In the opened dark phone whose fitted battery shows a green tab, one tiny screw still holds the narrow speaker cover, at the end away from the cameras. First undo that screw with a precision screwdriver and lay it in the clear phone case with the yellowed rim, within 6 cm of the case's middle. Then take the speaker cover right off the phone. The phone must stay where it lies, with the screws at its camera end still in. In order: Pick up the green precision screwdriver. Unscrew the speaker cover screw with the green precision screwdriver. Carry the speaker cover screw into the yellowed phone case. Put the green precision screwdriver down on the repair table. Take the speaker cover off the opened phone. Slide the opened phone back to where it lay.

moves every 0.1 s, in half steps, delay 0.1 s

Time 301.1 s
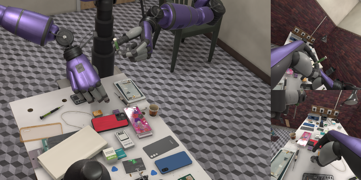C540 R483765550540591513532499405007t526558718i537605719m504577630r483571616l462568605e324664593 L496705561417526450448500586000t530437695i531404698m512421610r483425598l461427588e631710699

hold
Rm498500500
Rt500492502i499510503
Rt499470504i500530505
Rt500452504i500556503
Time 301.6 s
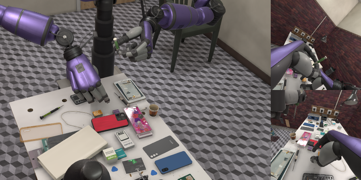C540 R483765550540591513532499405024t526547720i537616723m503577631r483571616l462568605e324664593 L496705561417525450449500586000t530437695i531404698m512421610r483425598l461427588e632710699

Rt501437497i500553499
Rt501454494i500535496m500500499
Rt500474494i500520495m501500500r499500500
Lt501489496
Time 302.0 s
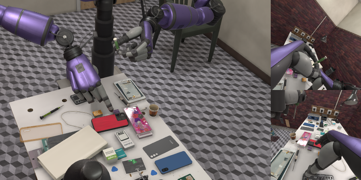C540 R483765550540591513532499405115t526484717i538673721m503577630r482571616l462568605e324664593 L496705561417525450449500586000t530437695i531404698m512421609r483425598l461427588e632710699

Rt500497499i495509497
Ri494503499 Lr501500500
Rt500503501i493498500 Lr500499500l500500501
R494498501501500498500t500515502i495483502 L496504502
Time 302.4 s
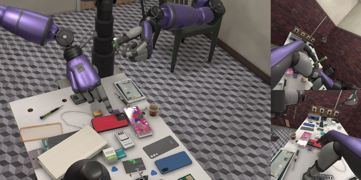C540 R483765550540591513532499405121t526481716i533681718m503576630r482570616l462568605e324664593 L496705561417525450449500586000t529437695i531404698m512421610r483425598l461427588e632710699

R488496496501498496500t500518501i496482501r501500500 L493514500
R480494490502498494500t500513500i498486500 L487524498
R472494487504498491500t500510500i499489500 L482534497e482524497
R469492484504496491500t500514500i499487500 L482540497
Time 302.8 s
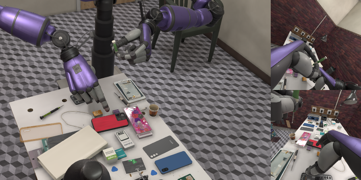C540 R480764549543589514533500406093t526500717i529661719m503577630r483571616l462568605e321664595 L494709560417526451449500586000t529436695i531404698m512421610r483424598l461427589e630712699

R466492485504496491500t500514500i499487500 L482540497
R468494486504496491500t500511500i499488500 L484540495501498498500
R470494487503496490500t500511500i499488500 L485540496e481520496
R469492484503498490500t500510500i499488500 L482538497
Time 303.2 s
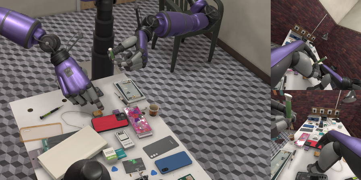C540 R474763545548586519537500407070t526516718i528648719m503576630r483570616l462568605e314664601 L491718558417526450449500586000t529436695i531404698m512421610r483424598l461427589e626719699

R469492484504498491500t500510500i499488500 L482538497
R471494486504496491500t500509500i499488500 L485538496501500498500
R471492486504498491500t500509499i499489499 L484538495
R468494486504498491500t500509494i499489496 L484538495e477522498
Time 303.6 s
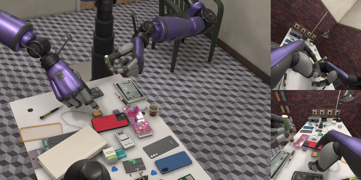C540 R468761542554581523540500408053t526528718i529640719m503575628r483570616l462568605e308664606 L487727557417527451449500586000t529436695i531404698m512421609r483424598l461427589e622724699

R470494487506496489500t500509489i499489494r499500500 L482536497e477522498
R473496490506496489500t501507488i499488489m501502502 L484536495e477522498
R478496493506496489500t500502496i501484482 L484536495e475522496
R482496497506496489500t500500499i501486485 L484534495e474522498
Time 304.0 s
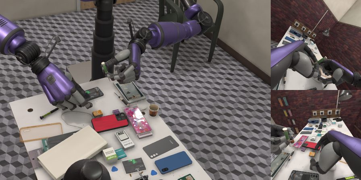C540 R462760539560574529543501410034t527540706i530625706m504575629r482570616l462568605e304664611 L483737555417527451449500586000t529436695i531404698m512421610r483424598l461427589e616730699

R489500504506496489500t501506495i501487492 L484536495e472524497
R499504512506496489500t503511489i501488498 L483536492e471524498
R507508520506496489500 L483540492e470524497
R513508522504498488500t502506495m500502502 L480536493
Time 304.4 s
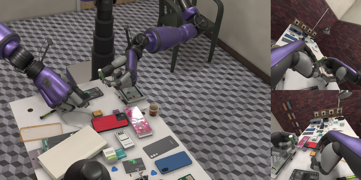C540 R461760540564569534546501411022t529548699i532617700m504574628r482570616l462568605e303667612 L480744553417527451449500586000t529436695i531404698m512421610r483424598l461427589e612734699

R515512526504498491500t500504498i500492498 L482538494
R518512523503498492500t500504499i500492498 L482538494
R520514520t500504500m500502503r501500500 L482536494e467522498
R520516517502500497500t500505500 L485536494e470518497
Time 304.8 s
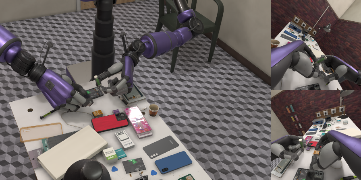C540 R465764546568564537548500412015t529554695i532615700m503574627r482570615l462568605e304672611 L476754551417527451449500586000t529436695i531404698m512421610r483424598l461427589e604741700

R519514514501500498500i500492498m499502503 L485532494e470518497
R514512511t500502500 L486526495e472516497
R512508511i500497498 L490520497e477510498
R507506508t500501500 L493514500e482506497
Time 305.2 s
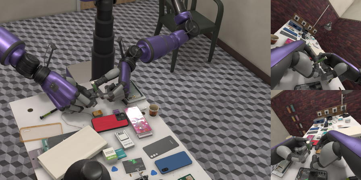C540 R469767548568563538548500413011t529557696i533614699m503574627r483570616l462568605e306674609 L473761549417527451449500586000t529436695i531404698m512421610r483424598l461427589e600745701

Rt500501500m501502503r499500500 L496506502
Rt500497500i499498499 L499502502
R500496503t500499499i500495498m501502500r499500498l501500498
Rt500502500i500494499m500502502r499500500l501500500
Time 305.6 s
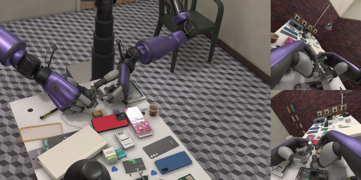C540 R470767548568563538548500412013t529556695i533615699m503574628r482570615l462568604e306674609 L472762549417527451449500586000t529436695i531404698m512421610r483424598l461427589e599746701

Rr500500501
hold
Ri500494499r501500500
hold
Ri500494499
Ri500493499
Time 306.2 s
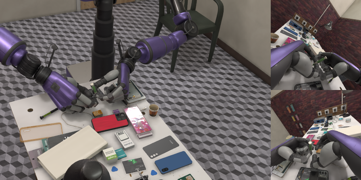C540 R470767548568563537548500412008t529559696i534612699m503574628r482570616l463568605e306674608 L472762549417527451449500586000t529436695i531404698m512421610r483424598l461427589e599746701

hold
Ri500493499
Ri500493498
Rt500498500i500497498
Rt500500499i500495497m500502500r500500498l500500498
Rt500498500i499498499m500502502r499500500l501500500
Rt500501500i500496499m500502501r500500499l501500499
Rt500503499i500494498m500501497r500501495l501501496
Rt500504499i500492497m500499494r500500495l501501495
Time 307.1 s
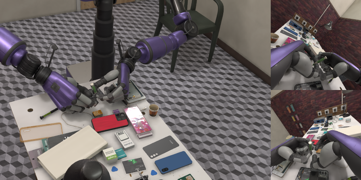C540 R470767548568563537548500412008t529559695i535610699m503575627r482570615l463568603e306674608 L472762549417527451449500586000t529436695i531404698m512421610r483424598l461427589e599746701

Rm500499494r500500495l501501496
Rt500502499m500500494r500501495l501501496
Rt500498502i500500502m500502509r500500506l500499505
R500498503t500498501i499501501m500502509r500500506l500499506
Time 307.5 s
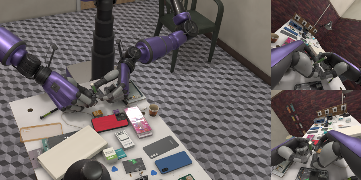C540 R470767548568563537548500412000t530563694i535603696m503574619r482571608l463570597e306674608 L472762549417527451449500586000t529436695i531404698m512421610r483424598l461427589e599746701

R505502504i499501501m500502509r500500506
R510506507t500499500i501498500m498501503l501500502
R514508511r500500501
R516508512m498501502
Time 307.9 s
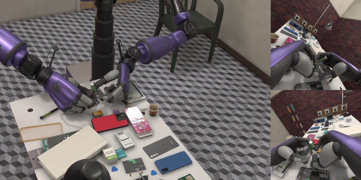C540 R471769549568563538548500413005t529560695i536607699m502574627r482571615l463568604e307674608 L472762549417527451449500586000t529436695i531404698m512421610r483424598l461427589e599746701

R516510512r499500500 Lt503489496i502510495r499500499l501500500
R514510508500500500500m500501502
R511508508
R510506507m501501502
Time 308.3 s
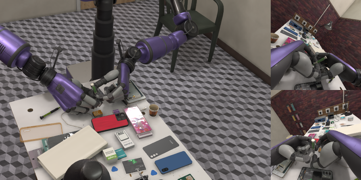C540 R475771551568563538549500413005t529560695i536607699m502574628r481571616l463568605e310676605 L472762549417527451449500586000t530436695i531403698m512421610r482424598l461427589e599746701

R508504509
R505502506r499500500
hold
hold
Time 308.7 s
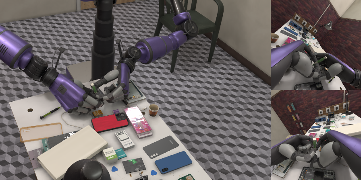C540 R477773552568563538549500413005t529560695i536607699m502574628r481570616l462568605e311676604 L472762549417527451449500586000t530436695i531403698m512421610r482424598l461427589e599746701

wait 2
Rt500504500i498494499m502502502
hold
Rt500504500
Ri500494499
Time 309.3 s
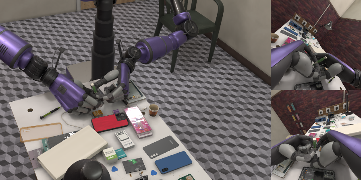C540 R476772552568563538549500413000t529563695i535605699m504574628r481570616l462568605e311676604 L472762549417527451449500586000t530436695i531403698m512421610r482424598l461427589e599746701

Rt500502500i500494499m500502502
Rt500502500i500493499
Rt500503500i500494499
Rt500503500i500494499m499501502
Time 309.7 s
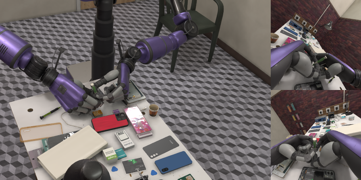C540 R476772552568563538549500413000t530565696i535601699m504575628r481570616l462568605e311676604 L472762549417527451449500586000t530436695i531403698m512421610r482424598l461427589e599746701

Rt500503500i501494499
Rt500503500i501494499
Rt500503500i501494499
Rt500504500
